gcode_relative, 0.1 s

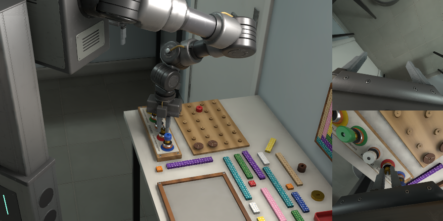R 323 -251 61, 0 0 -100, 25 -97 0, 16. L 633 172 171, 0 0 -100, 0 100 0, 110. Camera -801 -832 1010, 73 37 -57, 48 -88 3

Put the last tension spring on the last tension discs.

T1 G91 G1 X0.0 Y0.0 Z0.0 A0.0 B0.0 C0.0 S34.9
